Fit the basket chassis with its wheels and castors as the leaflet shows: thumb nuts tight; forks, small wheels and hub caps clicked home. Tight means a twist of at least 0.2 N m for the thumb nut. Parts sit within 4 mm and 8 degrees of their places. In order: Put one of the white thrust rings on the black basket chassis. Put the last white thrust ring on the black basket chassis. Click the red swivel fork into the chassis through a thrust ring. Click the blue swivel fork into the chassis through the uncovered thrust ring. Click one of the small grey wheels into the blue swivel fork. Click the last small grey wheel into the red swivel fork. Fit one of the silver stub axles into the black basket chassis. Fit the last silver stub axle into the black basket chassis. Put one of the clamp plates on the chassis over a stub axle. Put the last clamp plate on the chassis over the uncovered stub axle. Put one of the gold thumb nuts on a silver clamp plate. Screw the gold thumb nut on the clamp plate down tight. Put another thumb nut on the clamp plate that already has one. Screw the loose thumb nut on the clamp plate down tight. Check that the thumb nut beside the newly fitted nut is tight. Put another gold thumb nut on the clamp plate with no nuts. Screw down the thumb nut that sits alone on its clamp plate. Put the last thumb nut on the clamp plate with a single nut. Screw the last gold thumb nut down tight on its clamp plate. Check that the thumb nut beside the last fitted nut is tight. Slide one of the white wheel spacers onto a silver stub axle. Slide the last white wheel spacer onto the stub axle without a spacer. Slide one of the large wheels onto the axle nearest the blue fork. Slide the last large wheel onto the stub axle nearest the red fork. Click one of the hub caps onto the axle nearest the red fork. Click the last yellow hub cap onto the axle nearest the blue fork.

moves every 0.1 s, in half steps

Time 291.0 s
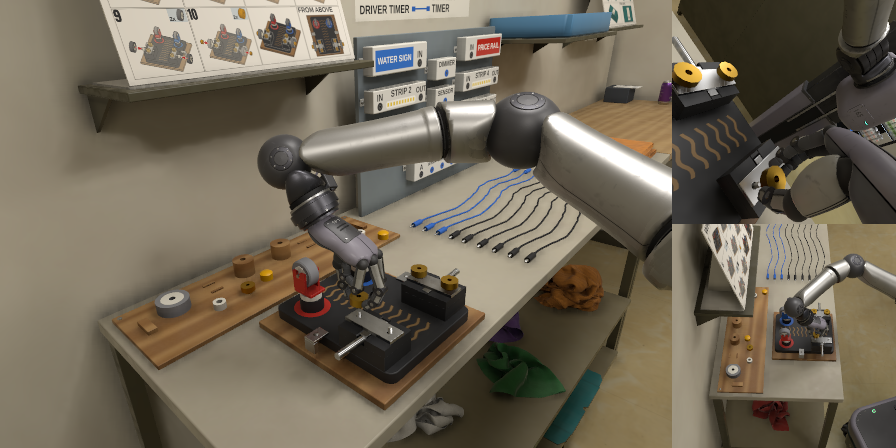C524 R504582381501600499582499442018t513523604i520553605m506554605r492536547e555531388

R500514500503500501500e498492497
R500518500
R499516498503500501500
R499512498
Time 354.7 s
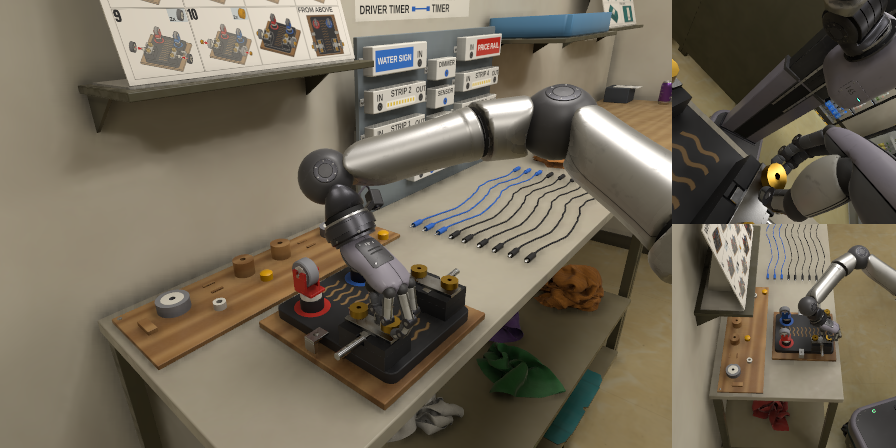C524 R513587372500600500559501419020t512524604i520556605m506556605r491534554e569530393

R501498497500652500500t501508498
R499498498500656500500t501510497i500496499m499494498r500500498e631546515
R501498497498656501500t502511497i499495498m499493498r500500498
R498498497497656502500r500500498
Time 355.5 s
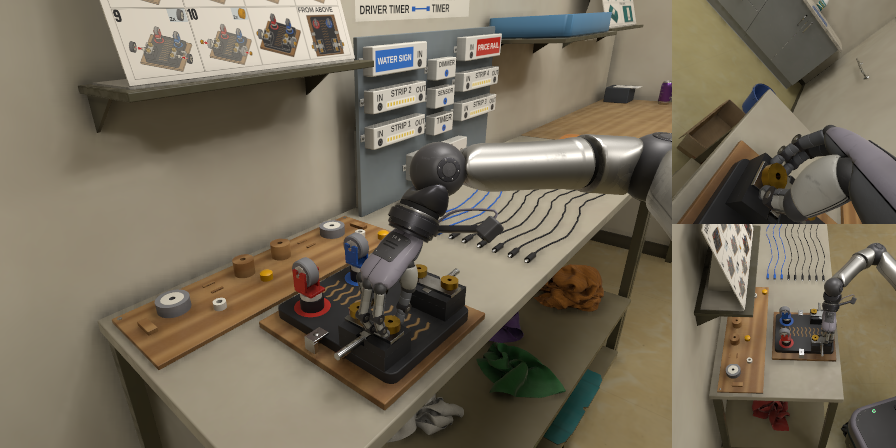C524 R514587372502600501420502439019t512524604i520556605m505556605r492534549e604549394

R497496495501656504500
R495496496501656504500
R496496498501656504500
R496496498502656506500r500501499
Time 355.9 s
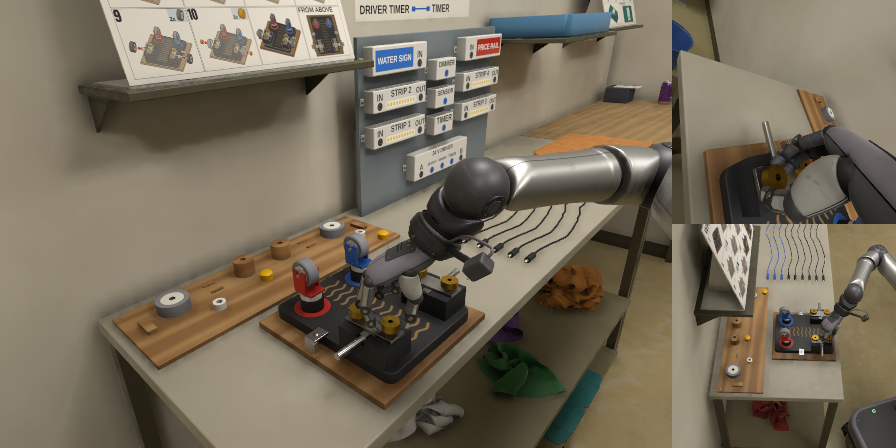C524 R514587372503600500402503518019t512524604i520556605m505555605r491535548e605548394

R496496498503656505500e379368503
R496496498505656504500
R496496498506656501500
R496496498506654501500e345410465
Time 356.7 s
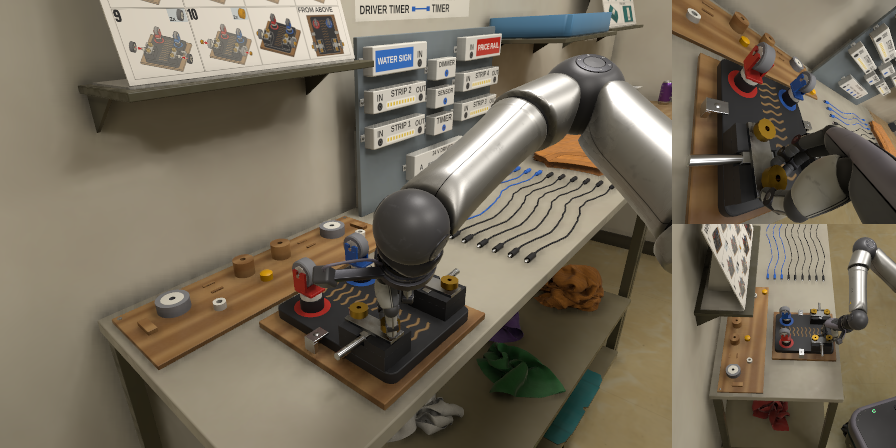C524 R514587371500600499505501600019t511524604i520555604m505555605r491536547e571522390

hold
R499498498502500499500
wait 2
Rt503510497i500498499m500495498
Rt501504499i500499500m500498499
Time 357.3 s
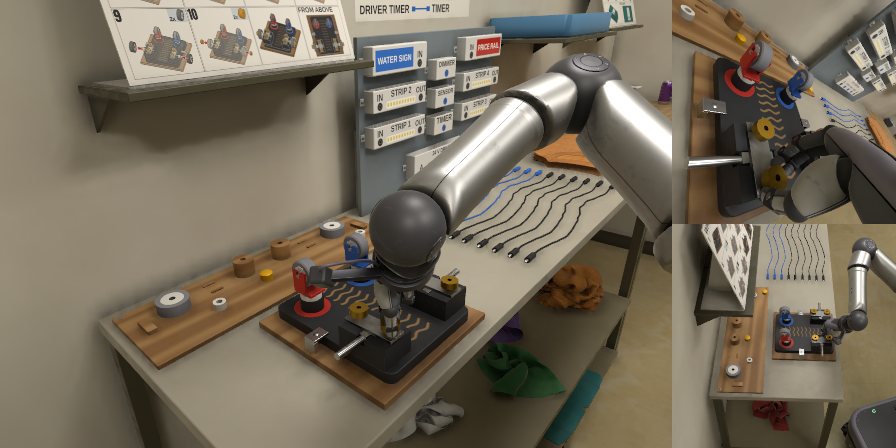C524 R514587371500600500508500600021t511522604i520556605m505556605r491536547e570521389

Rt500499500i500501500m500501500
Rt500498500i500502500m500502500
Rt500497500i500503500m500503500
hold
Rt500498500i500501500m500503500
Rt501499500i500501500r500499504
R499500498500498500500t501499500
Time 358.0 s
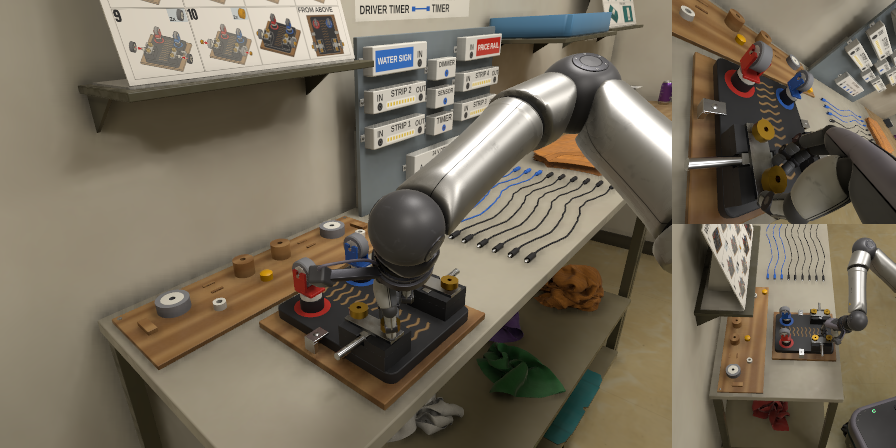C524 R513587372500600500508500600027t511520604i520558605m505559605r491536547e570521389

R499500498500462500500i500501501r500500505
R499500498500418500500i500501501r500499505
R501498497500378500500e619562533
R502498496500358500500t501499500r500499503
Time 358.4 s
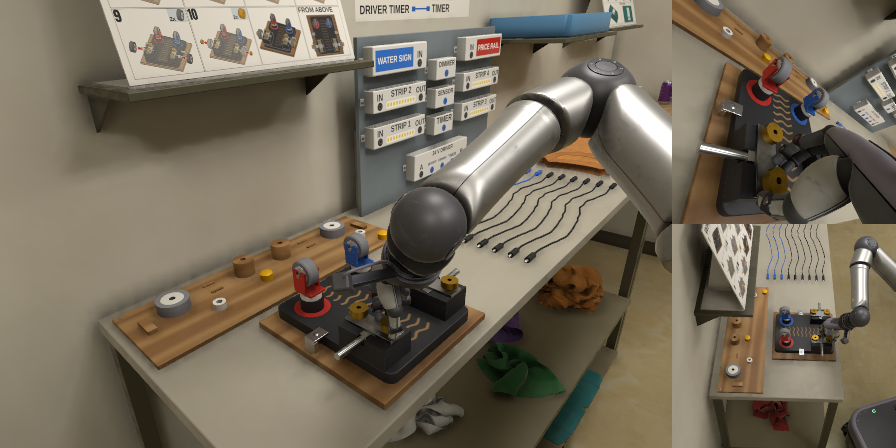C524 R513587372500600499484501599029t512519604i520560605m505560605r492534553e579525392

R502498496501348502500
R501498497501346502500
R499498496502344503500
R498498497502344503500
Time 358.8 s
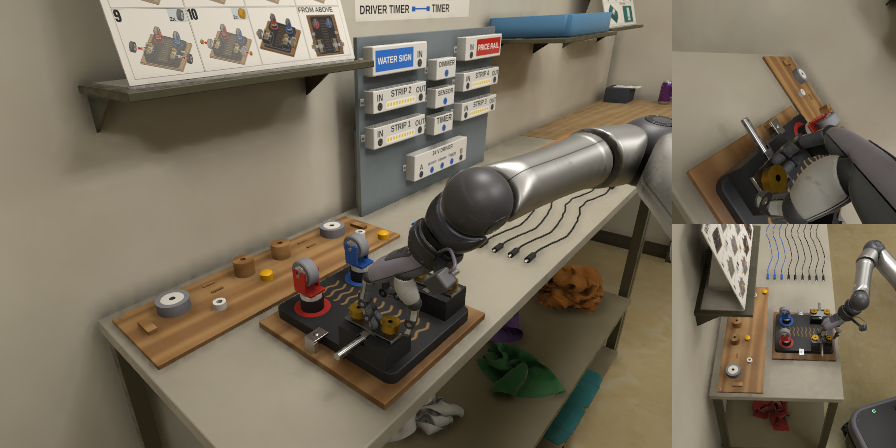C524 R514587371502600498418502557029t513518604i520560606m505560605r492534555e601544395

R497498499502344503500
R498498501501344504500
R497496502499344506500
R496496501499344506500
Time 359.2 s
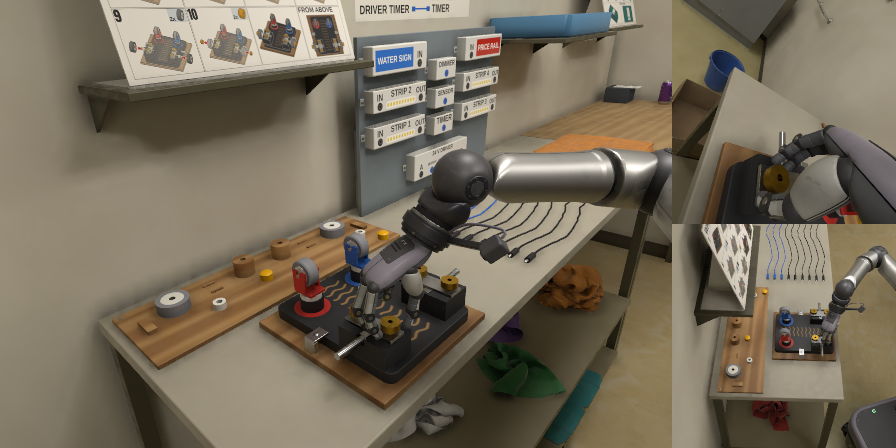C524 R514587371503600500405503468030t513518604i520560606m505560605r492534555e606551394

R496494501499346506500
R496496498498346504500
R495494496497344502500e384420507
R497496495495344503500
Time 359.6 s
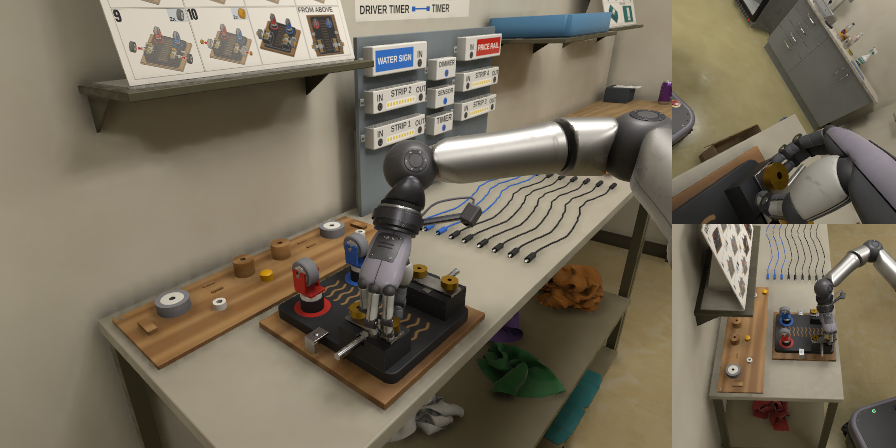C524 R514587372502600502450502413030t513518604i520560606m505560605r492534555e593538395

R495496493494342502500
R495498493496344501500t500502500i500497500m500498500
R497498495497344499500t500504500i500494500m500495500
R498498494497348499500i500494500
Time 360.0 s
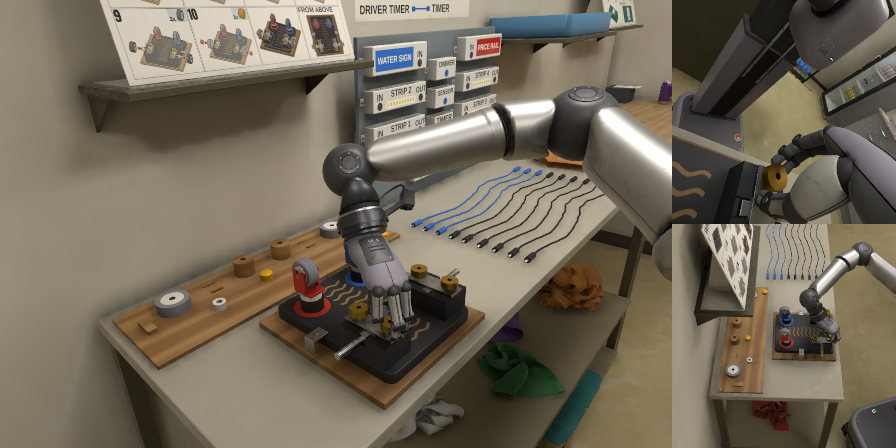C524 R513587372500600501532501405028t513519604i520558606m505559605r492534555e573531393

R499496496497382499500t500504501i500499500m500495500
Rt500503500
R500498500500504500500t500501500i500496499m500499500
R500498500500570500500t500504499i499493499m500498499r500500499e545514516
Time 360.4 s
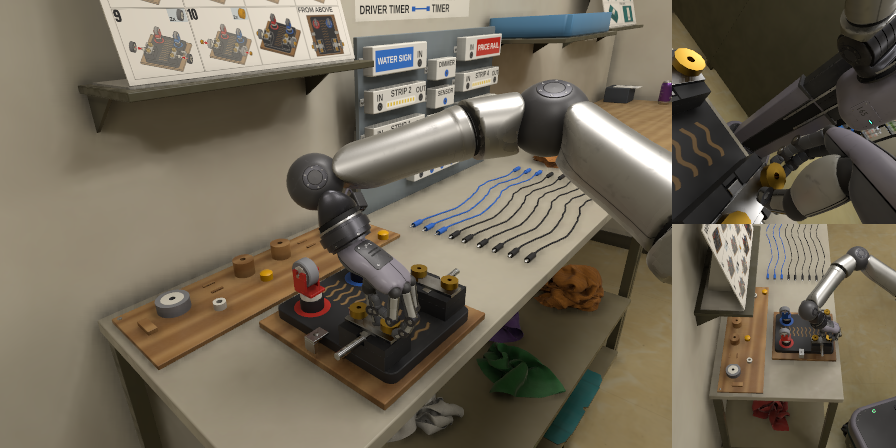C524 R513587371500600500578500438022t513522605i520557606m505555606r492534555e564528391

R502498499503618501500t500508498i499492498m500496498r500500497
R500498500500642500500t501509498m500495498
R499498498500652500500t502510497i499493498m500494498
R499498498498656501500t502511497i499493498m500494497r500500498
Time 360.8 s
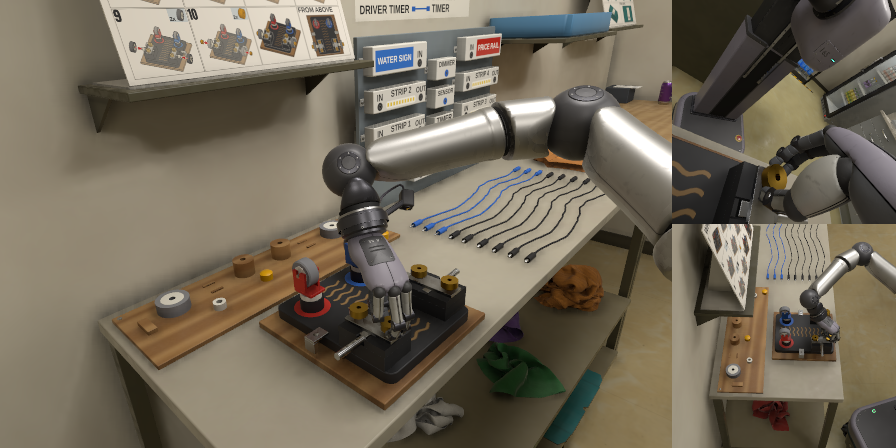C524 R514587372500600501523501403019t512524604i520555606m505555605r492534553e577532394

R499498498498658501500t502510497r500500498
R499498498498658501500r500500498
R498498497497658502500m500493498r500500498
R497498495498656504500i498492498r500500498
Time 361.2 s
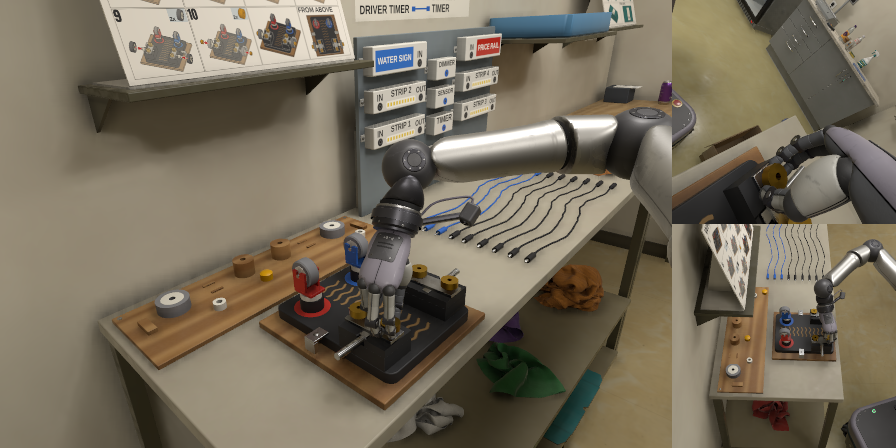C524 R514587372502600502443503418019t512525604i521555606m505556605r492534550e598541395

R497498495498656504500
R497496495499656506500r500501498
R495496496499658506500
R496496498500658507500
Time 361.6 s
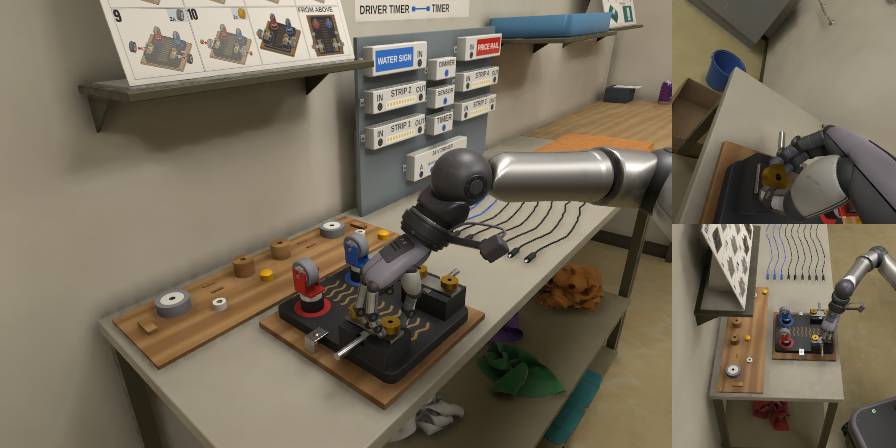C524 R514587372503600501401503486019t512524604i520554606m505555605r492535548e607552394

R496496498502658506500e450428512
R496496498502656506500t503510497m500494498r500501499
R496496498503656505500
R496496498503656505500
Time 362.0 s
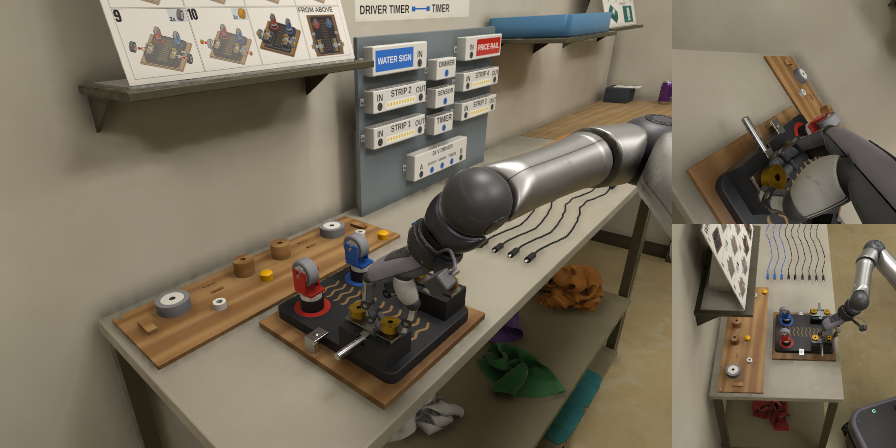C524 R514587372503600499418503557019t513523604i520554606m505554605r492535547e597538395

R498496497505656504500
R498496497505652504500
R498496497504618502500
R498496497504572502500
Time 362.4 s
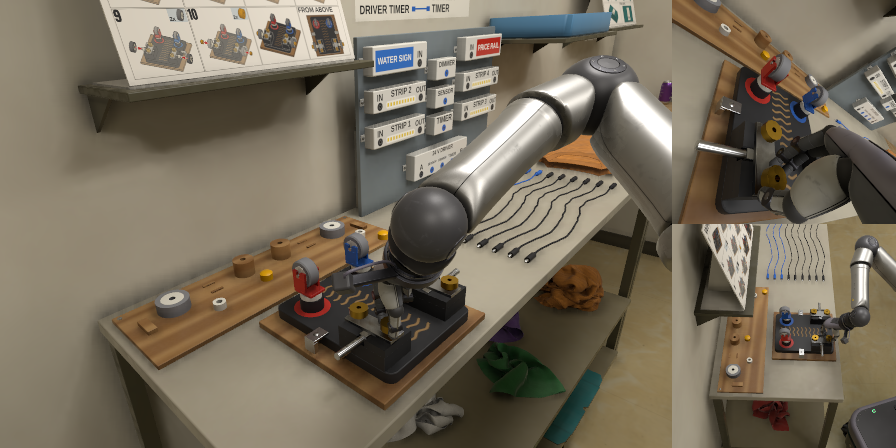C524 R514587372501600499486501599019t513522604i520553605m505554605r492536547e574521390

R498496497
hold
hold
hold
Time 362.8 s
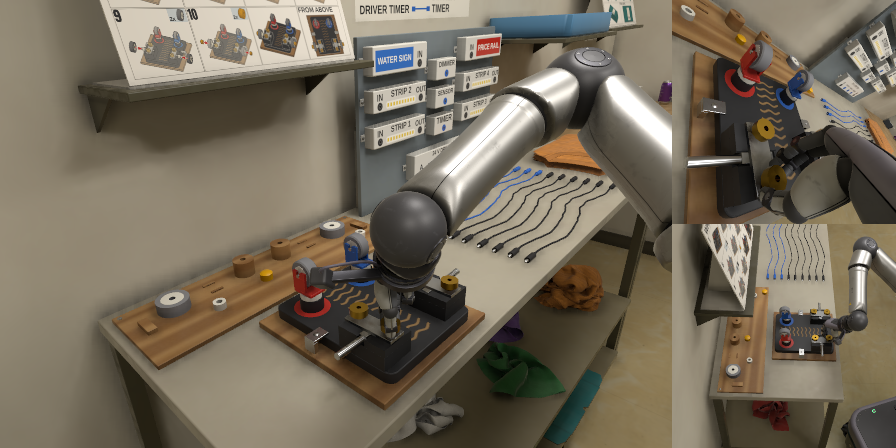C524 R514587372500600501507499600019t513523604i520553605m505554605r492536547e570520388

Rt502510498i500495499m500496499
Rt501504499i500498499m500498499
Rt500499500i500501500m500501500
Rt500498500i499502500m500502500
Rt500497500i499503500m500503500
Rt500496500i500503500m500503500
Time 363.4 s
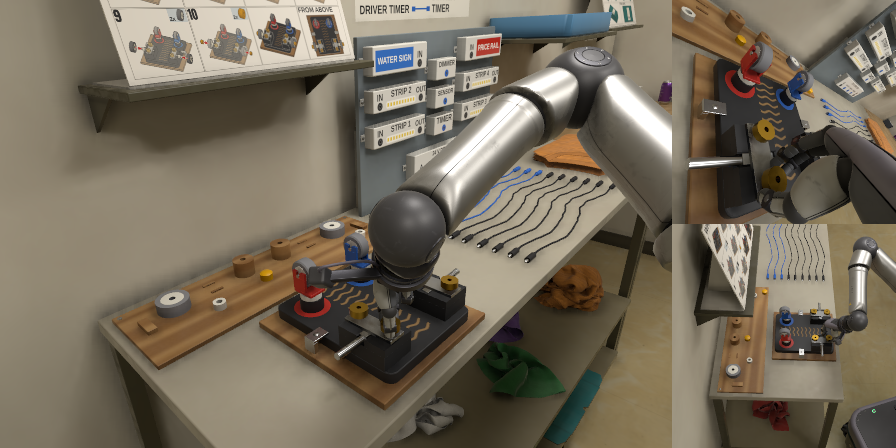C524 R513587372500600501507499600023t512521604i519556606m505557606r492536547e570520388

Rt500498500
Ri500503500m500502500r500499503
R501500497500498500500r500499504
R499500498500464500500i500502500r500499504
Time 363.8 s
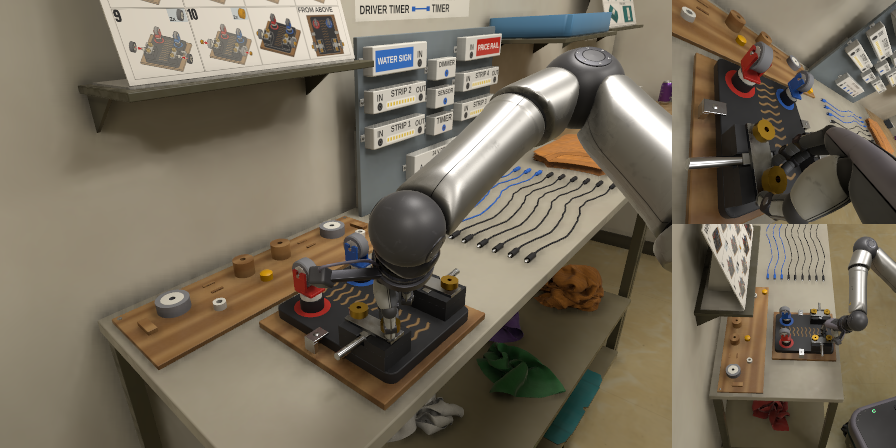C524 R513587372500600500507500600029t512519604i519559606m505560605r492535550e570520388

R499500498499418498500r500499505e574538527
R502500499499378498500r500499504
R503498498500358500500r500499504
R502498496501350502500r500500502
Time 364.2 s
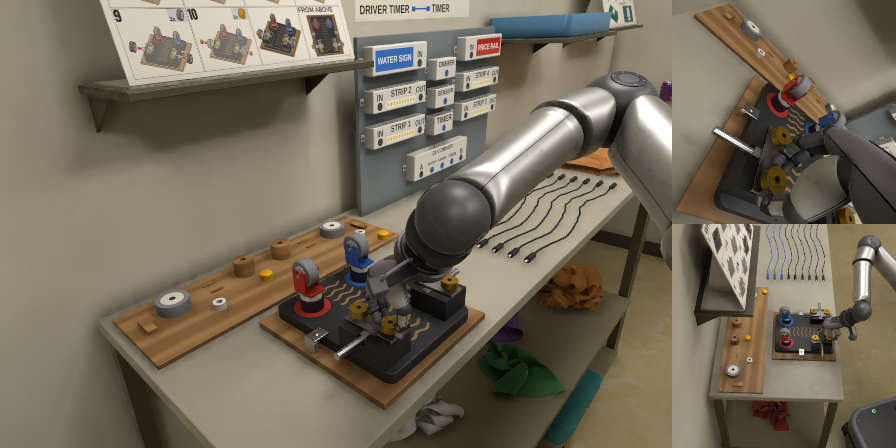C524 R513587372501600499457502590029t512519604i520560606m505560605r492534554e585527393

R499498496501346502500
R498498497502344503500
R498498497502344503500
R497498499501344504500
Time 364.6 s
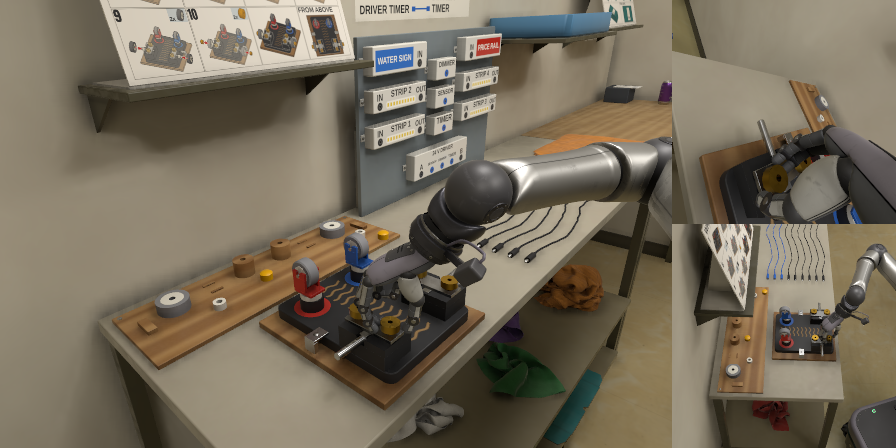C524 R514587371503600499402503519029t512519604i520560606m505560605r492534555e604548394

R497498499501344504500
R497496502499344506500
R497496502499344506500
R496496501499344506500
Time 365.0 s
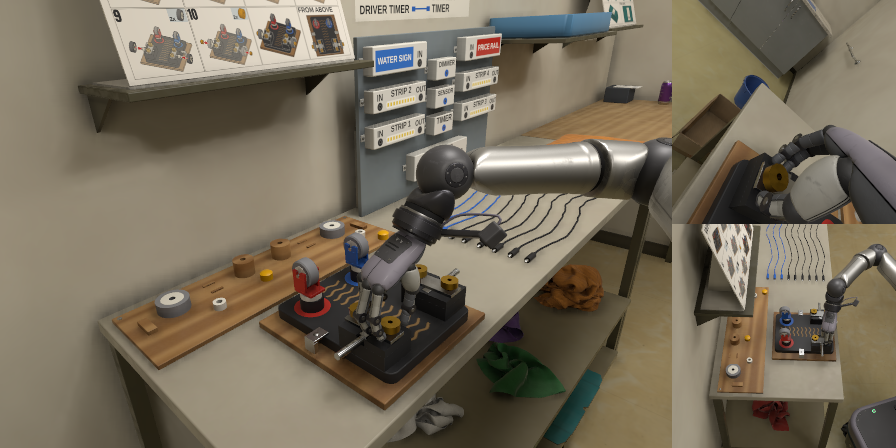C524 R514587372503600501420503440029t512519604i520560606m505560605r492534555e604549394

R496496498498344504500
R495494496498344504500e381418506
R495494493495344503500
R495496493494344502500
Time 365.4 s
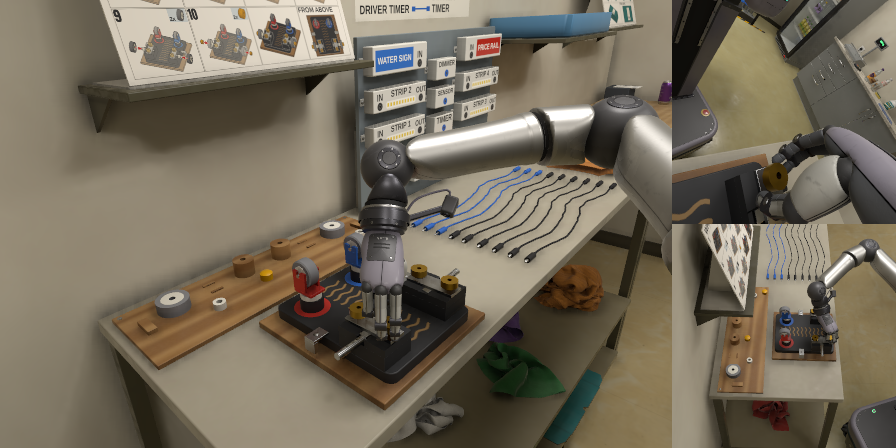C524 R514587372501600502490502400029t512519604i520560606m505560605r492534555e588535395

R495498493496344501500t501501501i500496500m500497500
R497498495497344499500t501504501i500494500m500494500
R498498494497348499500i500494500
R499498496499382498500t500505500i500498500m500494500
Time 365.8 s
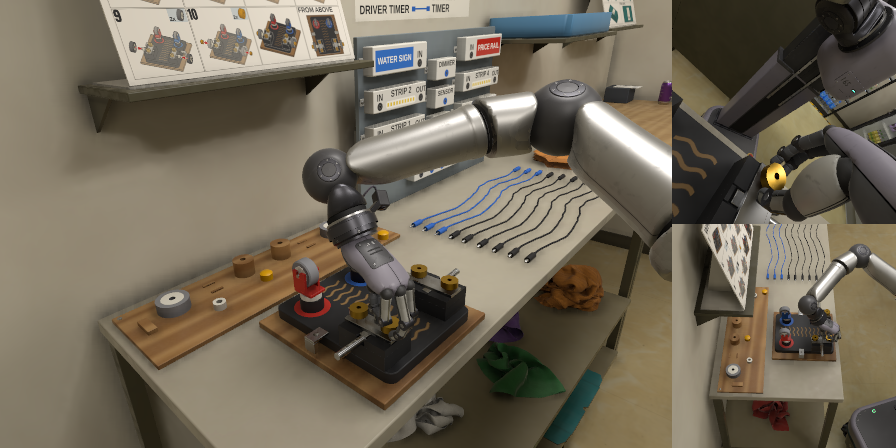C524 R513587371500600500567500425022t513522605i520557606m505555606r492534555e569529392

R499498498499430498500t500505499i500499499m500500499
R500498500500504500500t500503499i500496499m500498499
R500498500500570500500t500508498i499493498m500496498r500500499e545514516
R502498499501618502500t500511497i499491498m500493498r500500497
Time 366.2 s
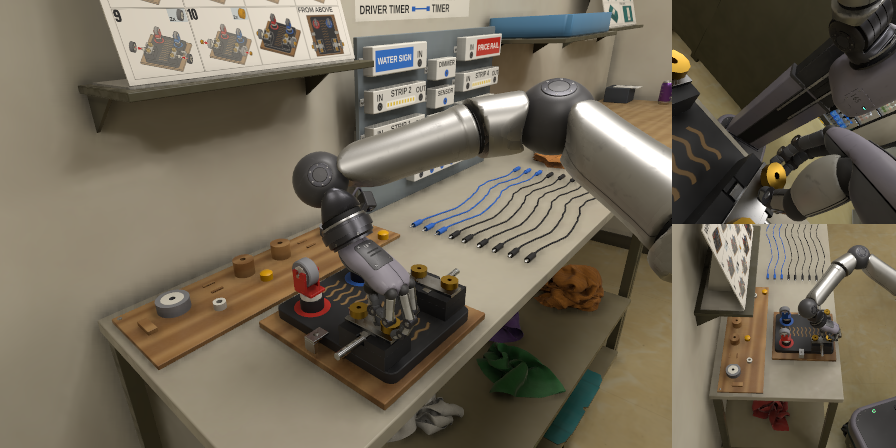C524 R513587372500600500566500425020t512523604i520556606m505555605r492534555e566528391

R502498499500642500500t501512497i499491498m500492497
R501498497500652500500
R499498498498656501500t503512496r500500498
R499498498498658501500r500500498
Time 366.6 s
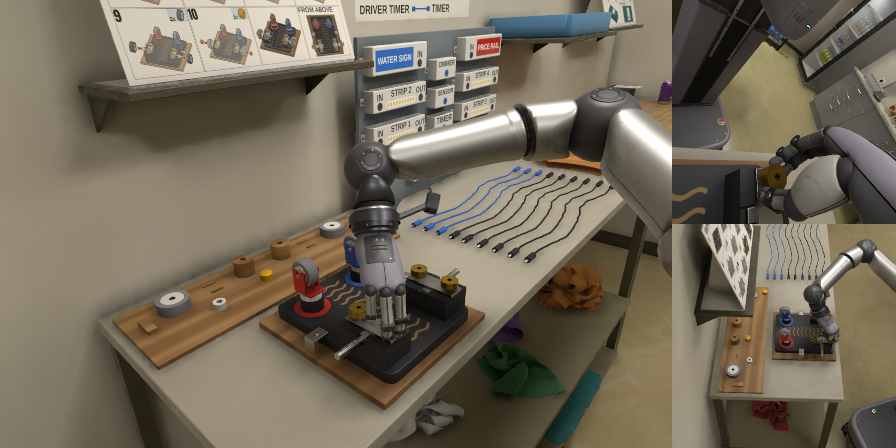C524 R513587372500600502492502400019t512524604i521555606m505555605r492534552e582532395

R499498498497658502500r500500498
R498498497497656502500
R499498496498656504500t502511497r500500498
R497498495498656504500
